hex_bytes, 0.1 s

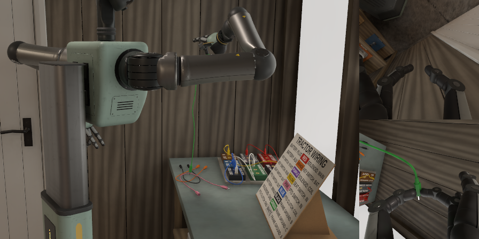R 120 48 1723, -34 47 82, -42 -85 31, 5, tips 0 -14 129, 23 82 143, 0 9 131, -23 83 143. L -462 477 1845, -2 100 9, -88 -6 46, 21, tips 0 21 145, 23 -103 129, 0 -19 146, -23 -102 129. Base. Camera 606, 0 19 98, 100 -1 0

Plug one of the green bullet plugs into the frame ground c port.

7F58078017FC7EF7E9FFF800800800800800800800800800800800800800800800800800800D3F800800800800800800800800800800800800800800800
